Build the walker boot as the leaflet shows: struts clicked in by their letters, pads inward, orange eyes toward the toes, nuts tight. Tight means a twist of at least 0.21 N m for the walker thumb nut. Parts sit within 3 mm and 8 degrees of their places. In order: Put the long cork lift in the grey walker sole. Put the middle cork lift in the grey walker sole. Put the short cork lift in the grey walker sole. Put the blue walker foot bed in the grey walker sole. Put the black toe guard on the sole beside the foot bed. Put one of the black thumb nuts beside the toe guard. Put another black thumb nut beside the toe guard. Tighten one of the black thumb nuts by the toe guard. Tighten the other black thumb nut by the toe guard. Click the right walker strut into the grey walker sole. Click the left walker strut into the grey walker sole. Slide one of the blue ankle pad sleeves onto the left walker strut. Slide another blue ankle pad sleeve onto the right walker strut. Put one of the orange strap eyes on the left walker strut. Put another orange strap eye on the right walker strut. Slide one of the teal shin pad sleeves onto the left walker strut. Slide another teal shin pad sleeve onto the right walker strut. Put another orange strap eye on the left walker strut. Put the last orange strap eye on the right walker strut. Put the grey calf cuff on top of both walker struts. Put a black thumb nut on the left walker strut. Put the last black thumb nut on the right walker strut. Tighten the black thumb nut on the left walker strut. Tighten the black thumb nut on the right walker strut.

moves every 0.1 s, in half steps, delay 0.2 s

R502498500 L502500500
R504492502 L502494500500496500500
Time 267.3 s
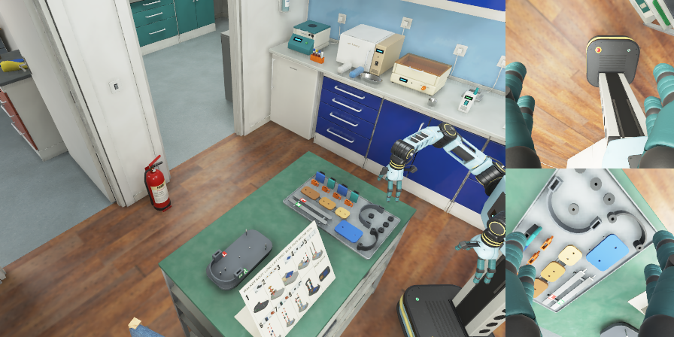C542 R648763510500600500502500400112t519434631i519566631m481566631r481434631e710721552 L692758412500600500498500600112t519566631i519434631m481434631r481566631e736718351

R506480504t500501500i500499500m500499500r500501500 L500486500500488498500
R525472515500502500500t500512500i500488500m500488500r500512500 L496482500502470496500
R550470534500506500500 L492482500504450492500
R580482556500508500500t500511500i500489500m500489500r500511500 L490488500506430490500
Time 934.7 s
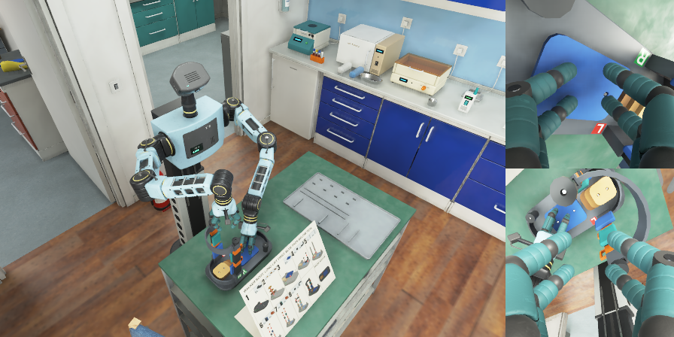C542 R473741442498600505407500464031t518476631i519524631m481524631r481476631e403708459 L491812463490589456480455413023t519520632i519481632m481480631r481520631e513738558

R517498483498412500500 Li500492502
R517498483496412498500
R517498483498412496500
R517498483498412496500
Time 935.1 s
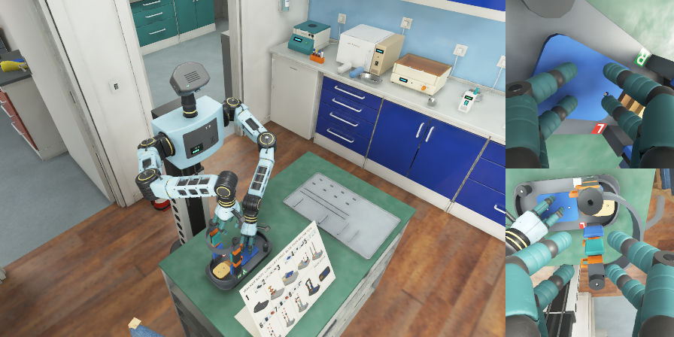C542 R475741439497600503436500424031t518476631i519524631m481524631r481476631e407708460 L491812463490589456480455413023t519520632i519481632m481480631r481520631e513738558

R517498483500412498500 Li500491501
R517498483498412498500
R517498483498414498500
R517500483498414496500
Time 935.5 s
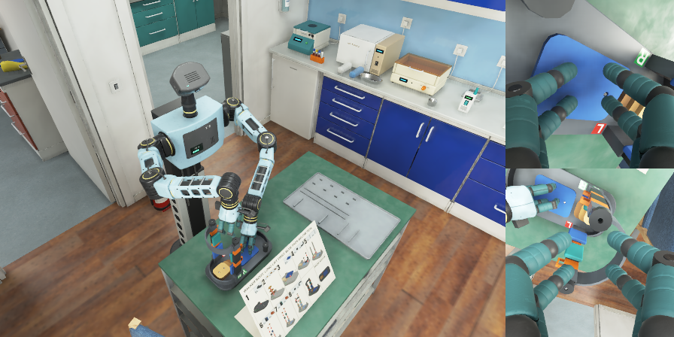C542 R478741436498600501474501403031t518476631i519524631m481524631r481476631e410708461 L491812463490589456480455413023t519520632i519481631m481480631r481520631e513738558

R515508485500416496500 Lm500488503
R513516487500420498500
R510524490498440498500 Li500491502
R508526494498462500500
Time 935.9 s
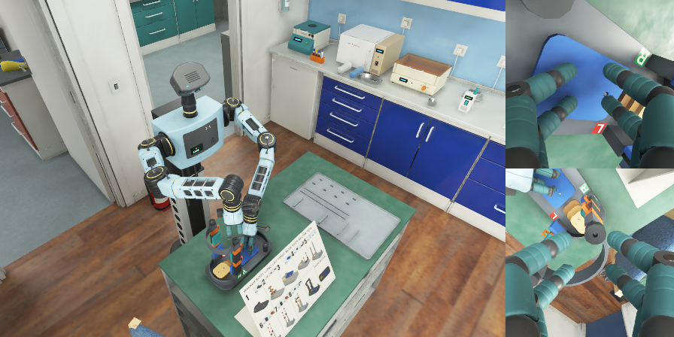C542 R480741433499600501522501403031t518476631i519524631m481524631r481476631e413707463 L491812463490589456480455413023t519520632i519480631m481480631r481520631e513738558

R504520498500482500500
R500512500500492500500
hold
Li500490502
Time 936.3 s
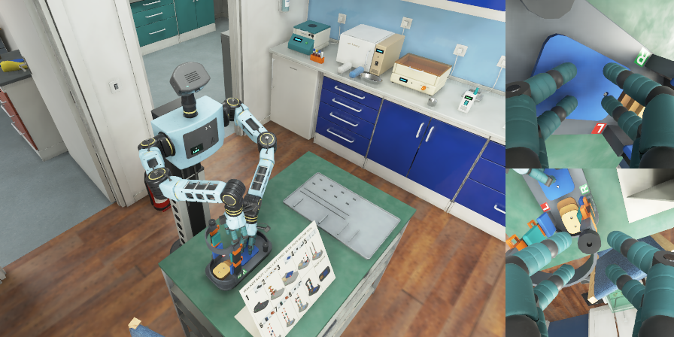C542 R482745432499600500543500410031t518476631i519524631m481524631r481476631e414709463 L491812463490589456480455413023t519520632i519480631m481480631r481520631e513738558

Lm500489504
hold
R502500502500496500500t500504500i500495500m500496500r500505500
R502502502500486500500
R500506502500468500500t500504500i500495500m500496500r500505500
R500510502500446500500t500504500i500496500m500496500r500505500 Lm500488502
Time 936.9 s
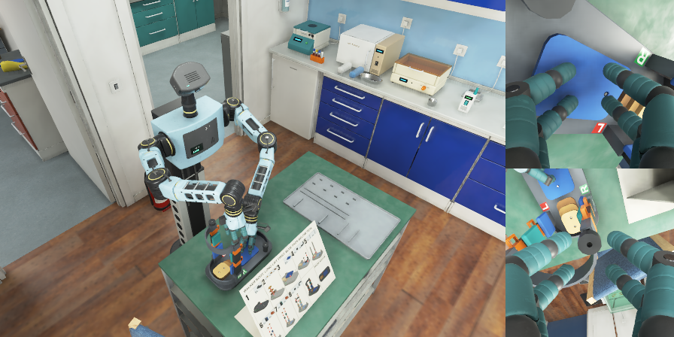C542 R481745432499600500545500410030t518477631i519523631m481524631r481476631e414709463 L491812463490589456480455413024t519520632i519480631m481480632r481520631e513738558

R500514500500434500500t500501500i500498500m500499500r500501500
R500520502500430500500t500504499i500493498m500494498r500506498
R500524502500444500500t500502500i500499500m500498500r500501500
R500530502500464500500t500503499i500494498m500495498r500506498
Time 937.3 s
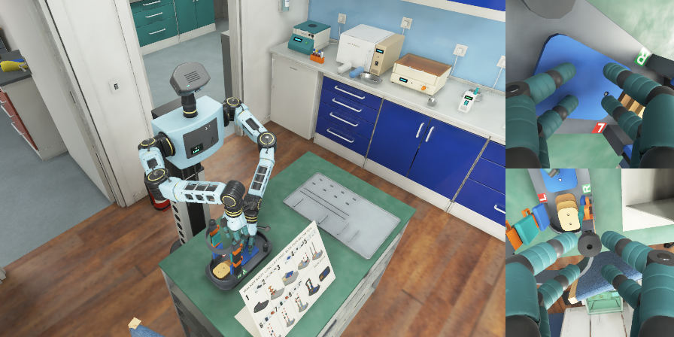C542 R482747432500600500565500424020t518482631i519518631m481519631r481482631e414710462 L491812463490589456480455413024t519520632i519479631m481480632r481520631e513738558

R500526500t500503501i500497501m500498501r500503501 Li500492502
R500518500t500503501m500497501 Lm500488502
Rt500503501i500497501r500502501
Rt500505500i500496500m500497500r500504500
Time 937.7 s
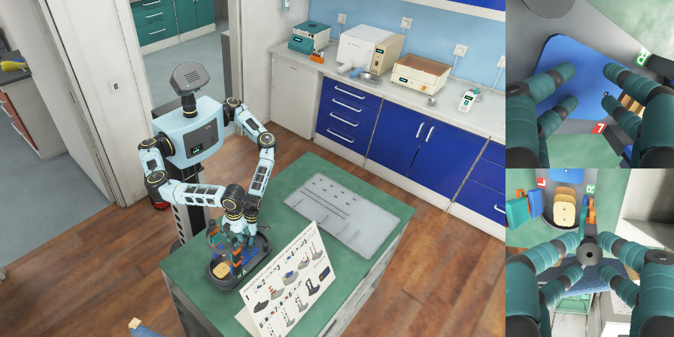C542 R482751432500600500582500443012t518485631i519513630m481515630r481487630e413713461 L491812463490589456480455413024t519520632i519479631m481480632r481520631e513738558

Rt500505500i500495500m500496500r500505500
R500500502t500505500i500495500m500495500
Rt500505500i500495500r500504500
Rt500500499i500495500m500496500r500505500
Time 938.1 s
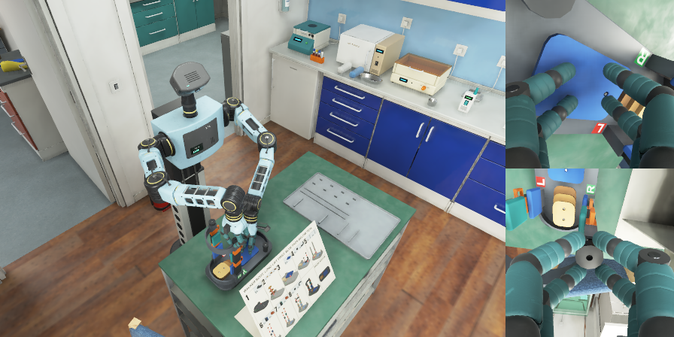C542 R481752432500600500582500443004t518489631i519510631m481513631r481489631e413713461 L491812463490589456480455413024t519520632i519479631m481480631r481520631e513738558

Rt500501500i500498500m500499500r500504500 Li500493502
Rt500505498i500493497m500493497r500507497 Lm500488502
Rt500510496i500488493m500488494r500512493 Lm500488501
Rt500509496r500511494
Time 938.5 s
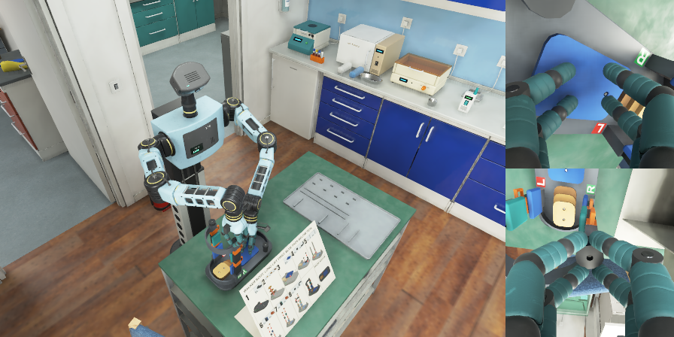C542 R481752432500600500582500443000t518491631i519507632m481510631r481492632e412713461 L491812463490589456480455413024t519520632i519479631m481480631r481520631e513738558

R500500500500526500500i500488494m500489495r500511494
R500500502500572500500r500510496
R500500502500618500500
R500498502500644500500t500508497i500487494m500489495r500511495e502492502
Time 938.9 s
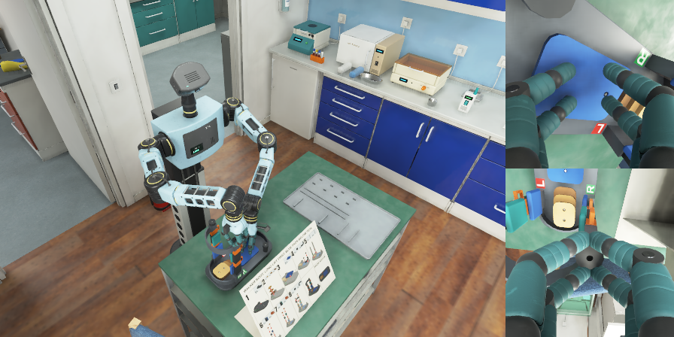C542 R481752432500600500578500438000t519494630i519506631m481507630r481494630e412713461 L491812463490589456480455413024t519520632i519479631m481479631r481520631e513738558

R500498502500652500500t500509496i500486493m500488494r500512494 Lm500490502
R500498502500654500500t500510495i500484492m500486493r500513493 Li500494502
R500500502500656498500
R500500500498656500500r500513493
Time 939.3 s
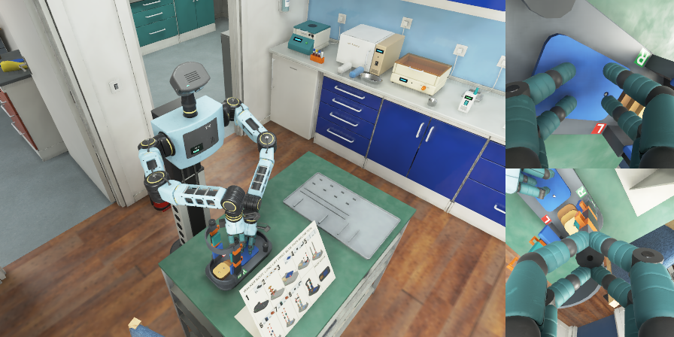C542 R481752432500600500512500401000t519494630i519505631m481507630r481495630e412712461 L491812463490589456480455413024t519520632i519479631m481479631r481520631e513738558

R500500502498656500500i500487493 Lm500490503
R502498502500656500500t499507497m500489495 Lm500491503
R502498502500656500500
R502498502500656500500
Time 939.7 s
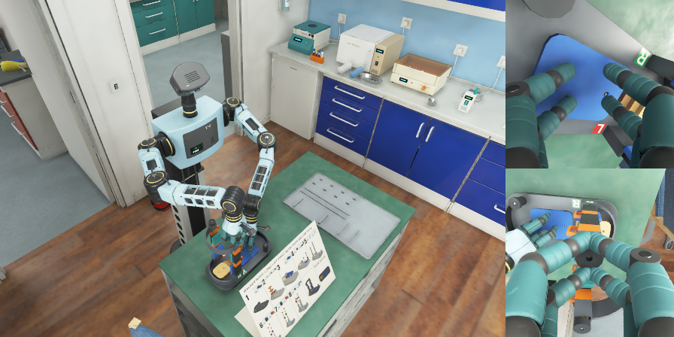C542 R481752432500600500431500428000t520497629i519503630m481504629r481497629e412712461 L491812463490589456480455413024t519520632i519480631m481479631r481520631e513737558

R500498502500656500500i500487493
R500498502500656500500
R500498502500656500500m500489494
R500498502500656500500
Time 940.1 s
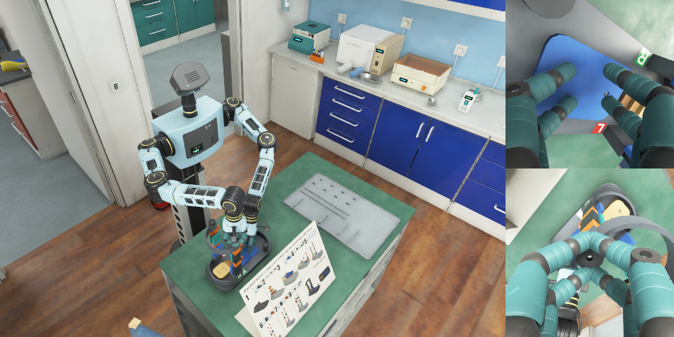C542 R481752432500600500400500507000t519497629i519503630m481504629r481497629e412712461 L491812463490589456480455413023t519520632i519480631m481480631r481520631e513738558

R500498502500656500500 Lm500491503
R500498502500654500500
R500498502500654500500
R500498502500656500500
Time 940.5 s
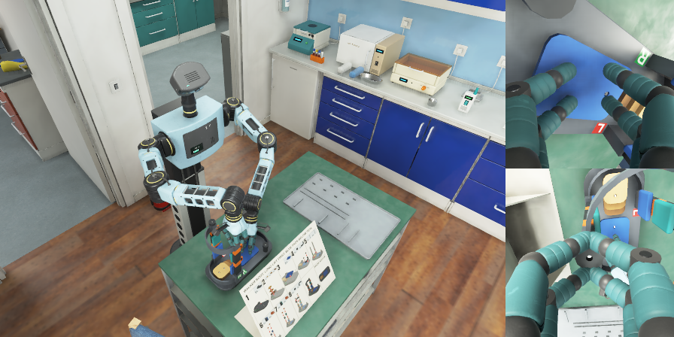C542 R481752432500600500442500582000t519497629i519503630m481504629r481497629e412712461 L491812463490589456480455413023t519520632i519480631m481480631r481520631e513738558

R500498502500656500500e506494502 Li500493501
R500500500500656500500
R500498500500630500500
R500498502500582500500i500487493
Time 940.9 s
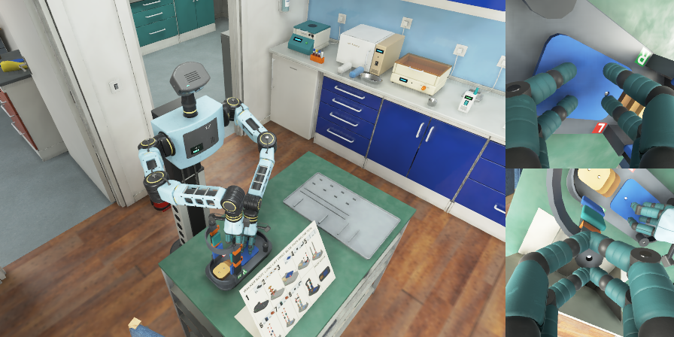C542 R481752432500600500526500597000t519497629i519503630m481504629r481497629e412712461 L491812463490589456480455413023t519520632i519480631m481480631r481520631e513738558

hold
hold
hold
Rt499504499i500491496m500494498r500507497
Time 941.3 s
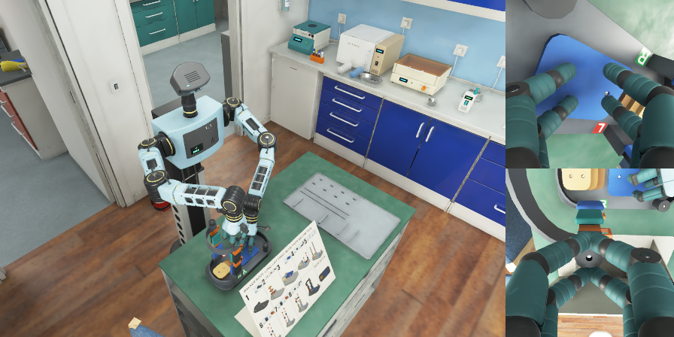C542 R482752432500600500567501575000t519497629i519503630m481504629r481497629e412711461 L491812463489589456480455413023t519520632i519480631m481480631r481520631e513738558

hold
Rm500494497 Lm500490502
Rt499505498m500493497
R498498502i500490495r500508496
Li500493502
hold
Rt499506497i500489494m500492496r500509496
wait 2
R500498502500550500500t499507497i500487493m500489495r500511495
R500498502500600500500t499508496i500485492m500488494r500513493
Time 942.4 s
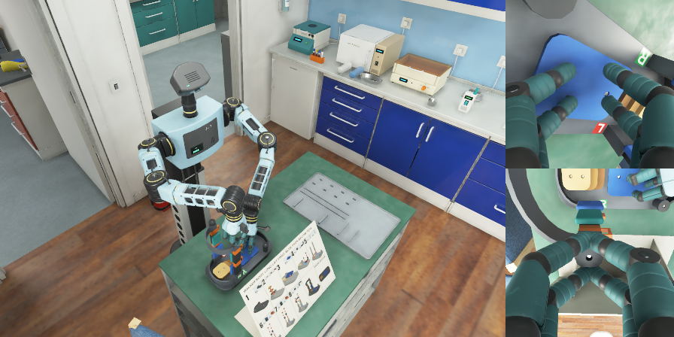C542 R481752432500600500567500575000t519497630i519503630m481504629r481497630e412711461 L491812463490589456480455413024t519520632i519480631m481480631r481520631e513738558

R500498502500638498500
R500498502500644498500
R500498502500606500500t499503498i500492495m500493496r500507496
R500498502500560500500t499494501i500504499m500504500r500495500
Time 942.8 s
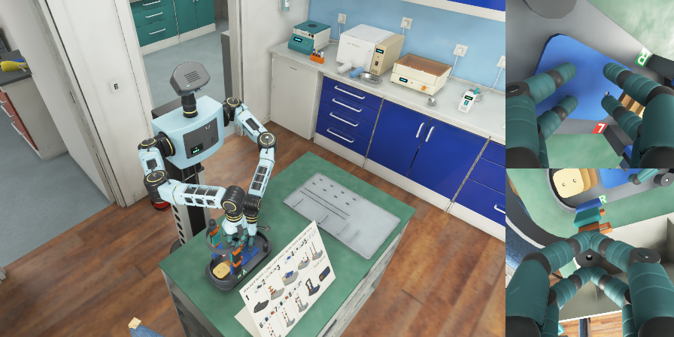C542 R481752432500600500595500531000t519497630i519503631m481504630r481497630e412711461 L491812463490589456480455413024t519520632i519480631m481480631r481520631e513738558

Rt499487501i500512500m500512501r500487501
Rt499486502i500514501m500513502r500486502
Rt499487501i500515501m500514502r500485502
Rt500493501i500511501r500489501
